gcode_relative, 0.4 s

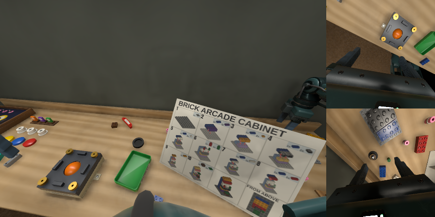R 416 -640 966, 0 0 -100, -81 59 0, 76. L 321 399 1102, 1 -1 -100, 0 -100 1, 110. Base. Camera 116 -12 1351, 80 -11 -59, -14 -99 0

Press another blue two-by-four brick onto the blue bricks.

T1 G91 G1 X37.3 Y40.6 Z-13.2 A0.2 B0.1 C32.2 S76.2
